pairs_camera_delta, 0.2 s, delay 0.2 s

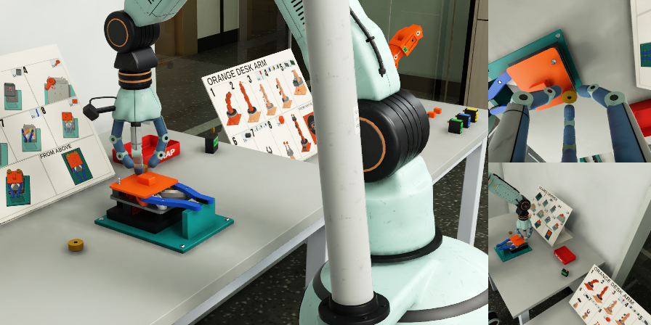R -195 1 1408, 1 93 36, -6 -36 93, 31, tips 0 -23 147, 20 12 147, -21 11 146. Base. Camera 1443, 1 -94 -35

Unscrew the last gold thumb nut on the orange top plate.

position x=+0 y=+0 z=+0 rotation rx=+0.2 ry=+51.1 rz=+19.7 grip=+1 thumb thumb_x=+0 thumb_y=+0 thumb_z=+0 index index_x=+1 index_y=+0 index_z=+0 middle middle_x=+0 middle_y=+0 middle_z=+0 | base forward=+0 left=+0 turn_left=+0.0
